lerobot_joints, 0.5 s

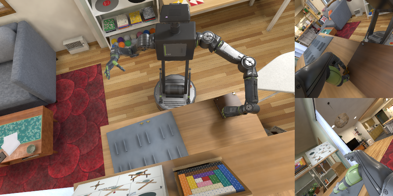R joints -24 26 72 142 86 -49 57, 318 -399 1210, 79 61 -8, 60 -73 32, 96, tips 15 -12 123, 21 106 124, 4 106 125, -13 107 122, -28 104 102. L joints 77 57 -86 59 123 -86 -101, 488 387 920, 0 2 -100, 14 99 2, 9, tips 15 -29 124, 15 -63 125, 6 -44 75, -10 -40 66, -22 -39 60. Torso joints 445. Base. Camera 940 11 2226, -39 -16 -91, -8 99 -14
{"right_j1.pos": -24.0, "right_j2.pos": 26.0, "right_j3.pos": 72.1, "right_j4.pos": 142.4, "right_j5.pos": 86.5, "right_j6.pos": -48.8, "right_j7.pos": 56.6, "right_grip.pos": 100, "right_thumb_x.pos": 14.9, "right_thumb_y.pos": -12.0, "right_thumb_z.pos": 123.1, "right_index_x.pos": 21.1, "right_index_y.pos": 105.6, "right_index_z.pos": 124.2, "right_middle_x.pos": 3.9, "right_middle_y.pos": 106.3, "right_middle_z.pos": 125.3, "right_ring_x.pos": -12.5, "right_ring_y.pos": 106.7, "right_ring_z.pos": 121.6, "right_little_x.pos": -28.2, "right_little_y.pos": 104.4, "right_little_z.pos": 102.2, "left_j1.pos": 77.4, "left_j2.pos": 57.1, "left_j3.pos": -85.7, "left_j4.pos": 58.9, "left_j5.pos": 123.4, "left_j6.pos": -86.4, "left_j7.pos": -100.6, "left_grip.pos": 9, "left_thumb_x.pos": 14.6, "left_thumb_y.pos": -29.2, "left_thumb_z.pos": 124.3, "left_index_x.pos": 15.4, "left_index_y.pos": -63.0, "left_index_z.pos": 125.1, "left_middle_x.pos": 5.8, "left_middle_y.pos": -43.5, "left_middle_z.pos": 74.7, "left_ring_x.pos": -9.8, "left_ring_y.pos": -40.2, "left_ring_z.pos": 66.1, "left_little_x.pos": -21.5, "left_little_y.pos": -39.2, "left_little_z.pos": 59.7, "t1.pos": 445.2, "forward.pos": 0.0, "left.pos": 0.0, "turn_left.pos": 0.0}

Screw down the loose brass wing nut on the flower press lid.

{"right_j1.pos": -23.9, "right_j2.pos": 26.2, "right_j3.pos": 72.0, "right_j4.pos": 142.4, "right_j5.pos": 86.2, "right_j6.pos": -48.8, "right_j7.pos": 56.9, "right_grip.pos": 100, "right_thumb_x.pos": 14.9, "right_thumb_y.pos": -12.0, "right_thumb_z.pos": 123.1, "right_index_x.pos": 21.1, "right_index_y.pos": 105.6, "right_index_z.pos": 124.3, "right_middle_x.pos": 3.9, "right_middle_y.pos": 106.3, "right_middle_z.pos": 125.3, "right_ring_x.pos": -12.6, "right_ring_y.pos": 106.7, "right_ring_z.pos": 121.6, "right_little_x.pos": -28.2, "right_little_y.pos": 104.3, "right_little_z.pos": 102.2, "left_j1.pos": 79.2, "left_j2.pos": 76.3, "left_j3.pos": -90.3, "left_j4.pos": 91.7, "left_j5.pos": 106.9, "left_j6.pos": -46.5, "left_j7.pos": -34.2, "left_grip.pos": 7, "left_thumb_x.pos": 15.4, "left_thumb_y.pos": -33.7, "left_thumb_z.pos": 123.0, "left_index_x.pos": 15.3, "left_index_y.pos": -61.6, "left_index_z.pos": 124.3, "left_middle_x.pos": 5.8, "left_middle_y.pos": -43.5, "left_middle_z.pos": 73.6, "left_ring_x.pos": -9.8, "left_ring_y.pos": -40.2, "left_ring_z.pos": 65.6, "left_little_x.pos": -21.4, "left_little_y.pos": -39.2, "left_little_z.pos": 59.2, "t1.pos": 444.4, "forward.pos": -0.1, "left.pos": 0.1, "turn_left.pos": 0.0}
